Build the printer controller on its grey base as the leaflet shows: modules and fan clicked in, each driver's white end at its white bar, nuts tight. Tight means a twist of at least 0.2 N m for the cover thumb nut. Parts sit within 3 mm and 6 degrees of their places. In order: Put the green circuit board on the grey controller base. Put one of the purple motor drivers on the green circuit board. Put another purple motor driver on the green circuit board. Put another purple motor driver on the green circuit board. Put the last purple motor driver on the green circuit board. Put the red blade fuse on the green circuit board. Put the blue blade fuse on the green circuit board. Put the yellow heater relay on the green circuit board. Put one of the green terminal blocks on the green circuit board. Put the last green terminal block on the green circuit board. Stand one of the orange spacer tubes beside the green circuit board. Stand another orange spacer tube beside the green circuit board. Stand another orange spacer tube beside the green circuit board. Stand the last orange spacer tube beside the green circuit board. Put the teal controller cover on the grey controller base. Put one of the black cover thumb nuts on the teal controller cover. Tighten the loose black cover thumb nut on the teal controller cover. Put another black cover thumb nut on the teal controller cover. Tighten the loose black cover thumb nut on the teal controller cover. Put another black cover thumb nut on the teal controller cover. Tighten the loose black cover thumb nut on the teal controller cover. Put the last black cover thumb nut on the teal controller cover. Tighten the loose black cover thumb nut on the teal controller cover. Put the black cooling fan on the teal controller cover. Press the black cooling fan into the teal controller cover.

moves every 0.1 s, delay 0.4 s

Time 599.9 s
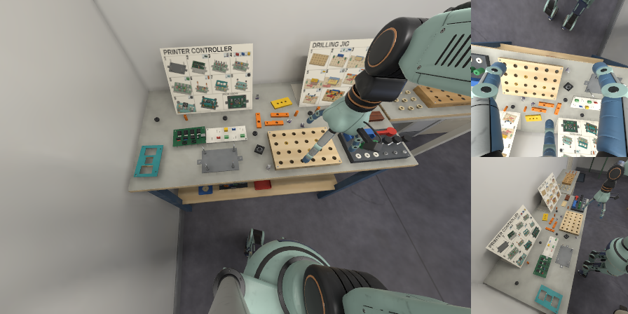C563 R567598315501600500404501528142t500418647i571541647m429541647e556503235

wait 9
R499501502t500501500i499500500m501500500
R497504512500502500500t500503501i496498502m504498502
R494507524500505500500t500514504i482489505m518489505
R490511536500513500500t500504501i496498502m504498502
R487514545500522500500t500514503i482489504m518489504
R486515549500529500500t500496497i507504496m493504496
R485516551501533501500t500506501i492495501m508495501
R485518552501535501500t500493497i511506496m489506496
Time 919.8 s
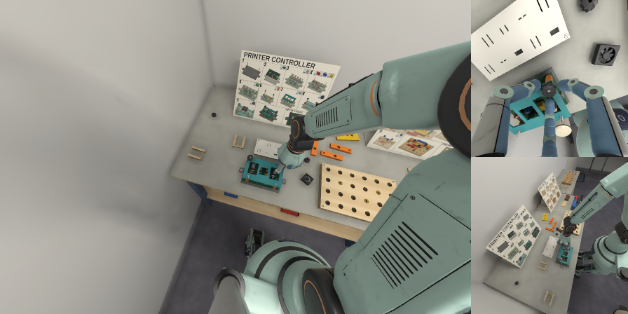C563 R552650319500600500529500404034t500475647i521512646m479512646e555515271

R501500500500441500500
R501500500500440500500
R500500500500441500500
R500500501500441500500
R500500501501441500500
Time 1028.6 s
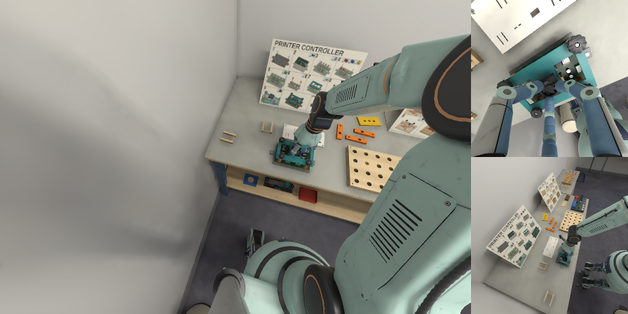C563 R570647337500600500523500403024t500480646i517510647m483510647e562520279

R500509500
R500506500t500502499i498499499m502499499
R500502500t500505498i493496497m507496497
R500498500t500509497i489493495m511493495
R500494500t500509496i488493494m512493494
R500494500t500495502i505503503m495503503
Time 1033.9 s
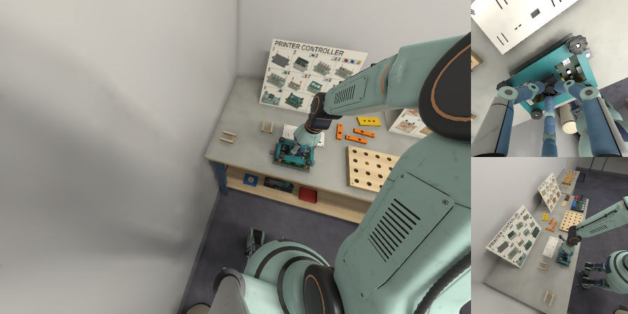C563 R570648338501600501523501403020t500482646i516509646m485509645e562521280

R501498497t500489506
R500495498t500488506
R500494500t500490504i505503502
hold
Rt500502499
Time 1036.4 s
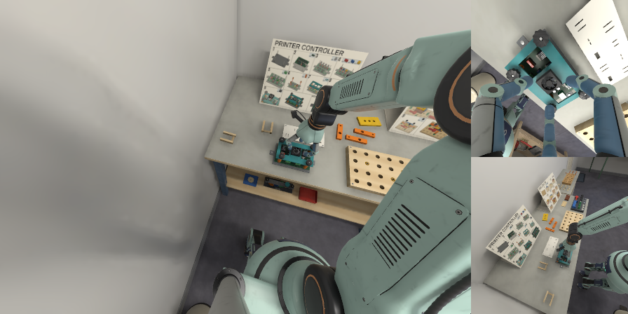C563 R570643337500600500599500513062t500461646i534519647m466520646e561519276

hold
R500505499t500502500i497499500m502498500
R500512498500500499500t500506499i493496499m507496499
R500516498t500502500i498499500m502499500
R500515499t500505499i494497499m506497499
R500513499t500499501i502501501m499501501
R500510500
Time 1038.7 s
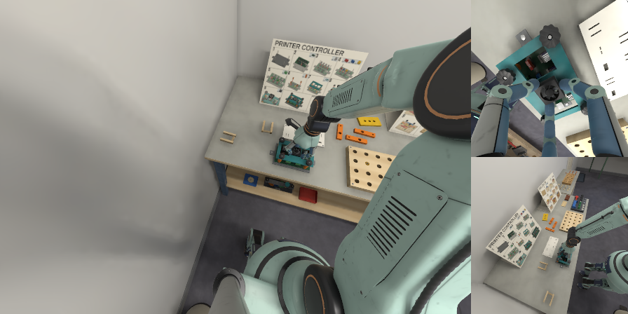C563 R570651337500600501597500522041t500473647i522513647m473516647e562522281

Rt500512496i488493495m512493496
Rm510493496
hold
Ri490494495
hold
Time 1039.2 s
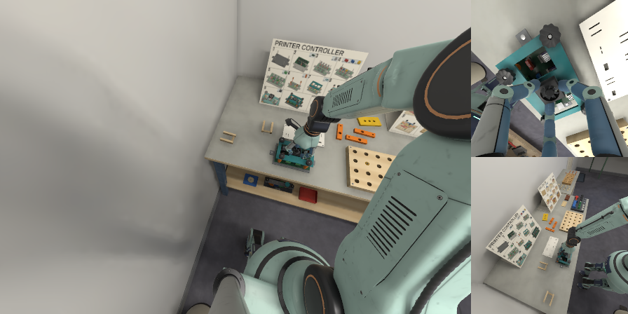C563 R570651337500600501597500522034t500475647i520511647m477514646e562522281

hold
hold
R500500497
R500499497
hold
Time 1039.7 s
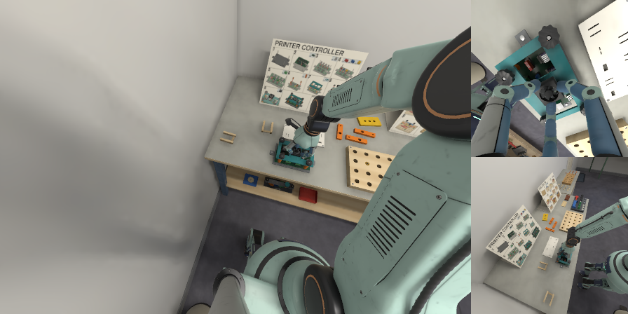C563 R570651337501600500597499522032t500476647i518510646m479516646e562522281

hold
Rt500507497i493496497m505494497
Rt500502499i498499499m501498499
Rt500499500i501500500m499500500
Rt500498500i502501500m498501500
Rt500494499i506503500m495501500
Rt500490498i511506499m488502500
Rt500491498i511506499m488502500
Rt500495499i507504500m495500500
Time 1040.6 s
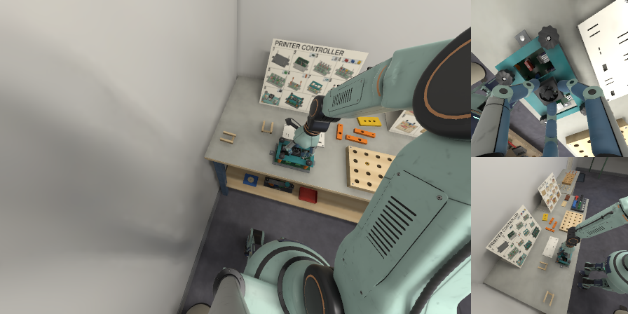C563 R570651337500600501597499522037t500473648i520512646m478518646e562522281

Rt500498500m499499500
Rt500500501
hold
hold
hold
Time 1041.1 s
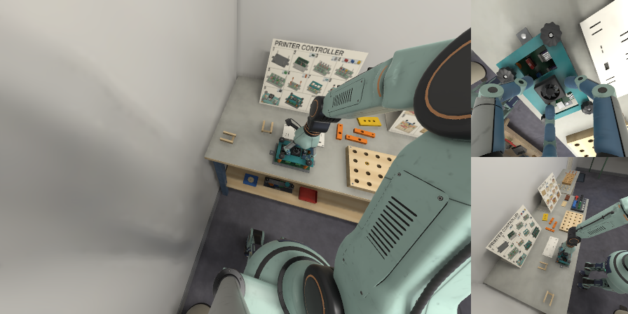C563 R570651336500600500597499523061t500462646i532518646m467520646e562522281

R500488498t500498500i502502501m497501501
R499473496t500490500i509505501m491505501
R498461494i508505500m491505500
R498455493
R498454493
R498455493
R498464495
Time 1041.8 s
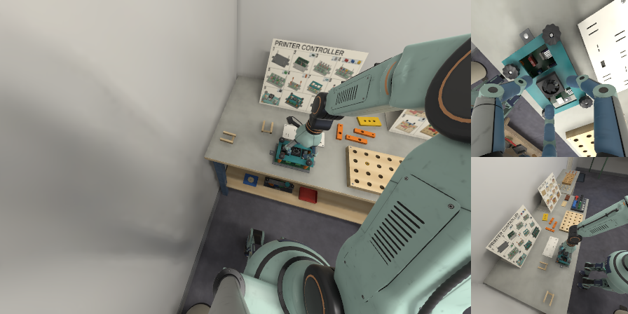C563 R570645336501600500597499523066t500459647i535520647m465520647e561519277

R499474496
R499486498
hold
R500500501
hold
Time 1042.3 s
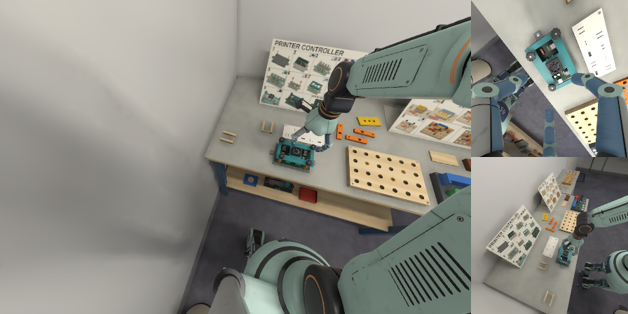C563 R569622332501600501597499523080t500452647i541524646m458524646e559510261

hold
hold
hold
hold
hold
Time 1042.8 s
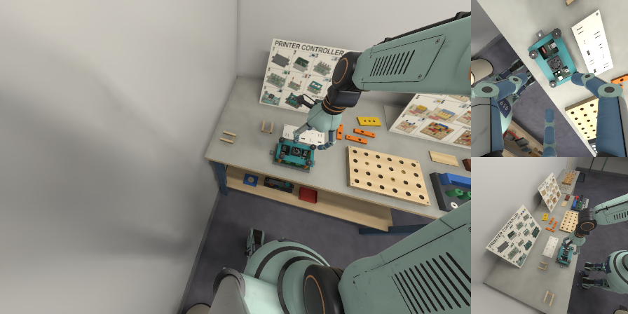C563 R569618332501600500597499523080t500452647i541524646m458524646e559509259

hold
hold
hold
hold
hold
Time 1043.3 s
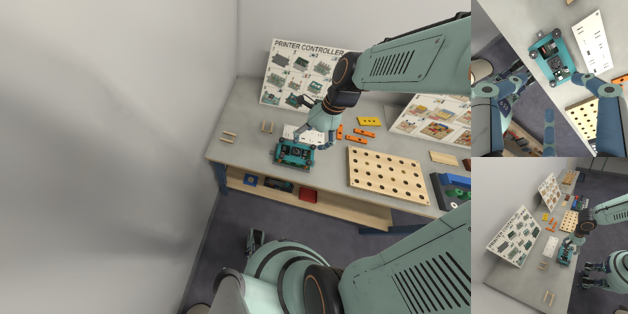C563 R569618332501600500597499523080t500452647i541524646m458524646e559509259

hold
hold
hold
hold
hold
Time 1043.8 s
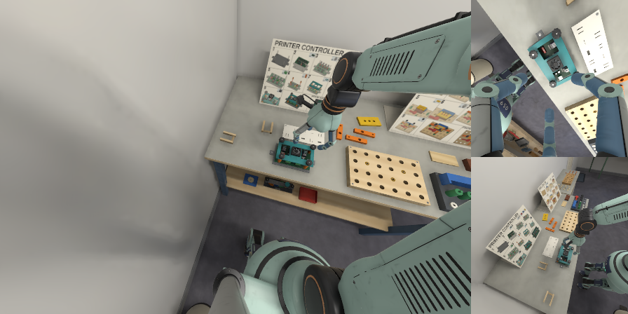C563 R569618332501600500597499523080t500452647i541524646m458524646e559509259

done
